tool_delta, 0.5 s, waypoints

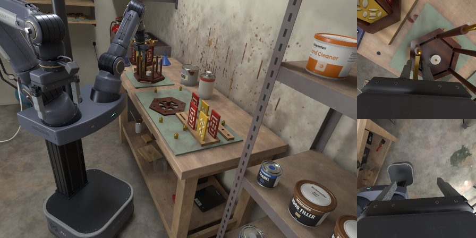R -322 359 615, 0 100 0, -46 0 -89, 110. L -225 529 1714, 8 99 12, 82 0 -58, 26. Base. Camera 1546, 5 51 86, 100 -10 0

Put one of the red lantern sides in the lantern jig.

L503510453500500504500 B500500500
